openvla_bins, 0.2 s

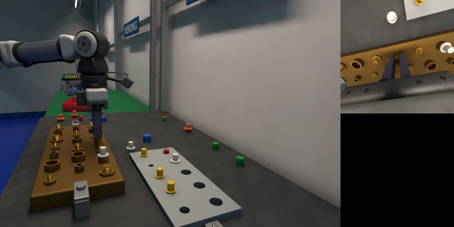R -195 50 594, -1 97 23, 40 21 -89, 12. Base. Camera 256, 3 -97 -23

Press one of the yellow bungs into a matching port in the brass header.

128 123 127 129 128 128 61 128 128 128
